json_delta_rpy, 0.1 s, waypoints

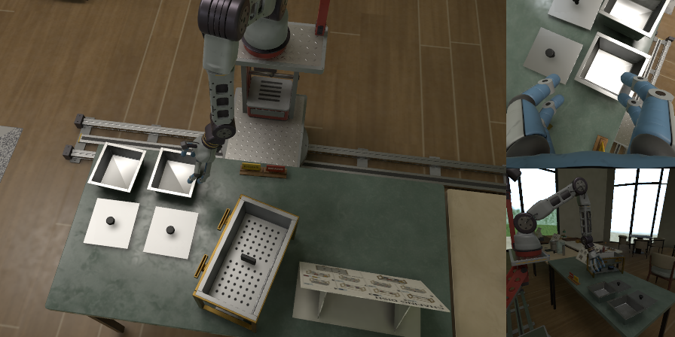R 568 -189 190, 21 -45 -87, -92 -40 -1, 89, tips 19 -53 147, 18 53 146, -18 53 147, -18 -53 147. Base. Camera 1266 128 1607, -45 -7 -89, -14 99 0

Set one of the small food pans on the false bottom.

{"arm": {"position": {"x": -15.3, "y": -29.0, "z": -20.0}, "rotation": {"roll": 0.4, "pitch": 0.3, "yaw": -10.0}, "thumb": {"thumb_x": 0.0, "thumb_y": -0.4, "thumb_z": 0.0}, "index": {"index_x": 0.0, "index_y": 0.3, "index_z": 0.0}, "middle": {"middle_x": 0.0, "middle_y": 0.3, "middle_z": 0.0}, "ring": {"ring_x": 0.0, "ring_y": -0.3, "ring_z": 0.0}}, "base": {"forward": 0.0, "left": -0.2, "turn_left": 0.0}}
